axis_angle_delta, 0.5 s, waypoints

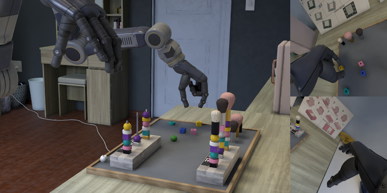R 460 -244 1098, 0 0 -100, 100 0 0, 96, tips 15 -12 123, 21 106 124, 4 106 125, -13 107 122, -28 104 102. L 486 359 895, -1 0 -100, -92 -39 1, 16, tips 15 -25 124, 15 -68 126, 7 -43 74, -10 -41 66, -21 -39 59. Base. Camera 822 -856 1198, -37 90 -22, 92 38 1

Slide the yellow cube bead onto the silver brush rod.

right position: 0.0 0.0 0.0
left position: 0.9 4.1 -3.7; rotation: 0.01 -0.06 1.00 6.3; gripper: 1.5; thumb: 0.0 0.0 0.0; index: 0.0 0.0 0.0; middle: 0.0 0.0 0.0; ring: 0.0 0.0 0.0; little: 0.0 0.0 0.0
base: 0.0 0.0 0.0
